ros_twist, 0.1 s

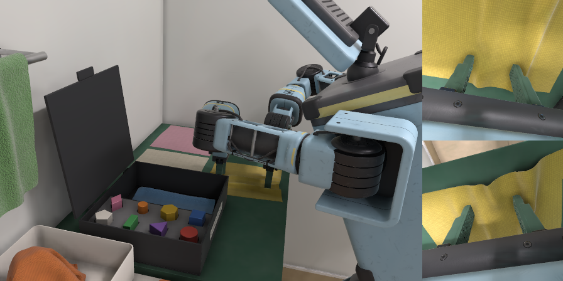R 354 -133 13, 1 1 -100, -31 95 0, 59. L 509 -77 13, 0 0 -100, -31 95 0, 55. Base. Camera -6 925 629, 45 -80 -40, -86 -51 6

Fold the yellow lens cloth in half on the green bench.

right_twist: {linear: {x: 0.000, y: 0.000, z: 0.000}, angular: {x: 0.00, y: 0.00, z: 0.00}}
right_gripper: {position: 0.060}
left_twist: {linear: {x: 0.009, y: -0.007, z: -0.020}, angular: {x: 0.00, y: 0.00, z: 0.00}}
left_gripper: {position: 0.055}
cmd_vel: {linear: {x: 0.000, y: 0.000}, angular: {z: 0.00}}
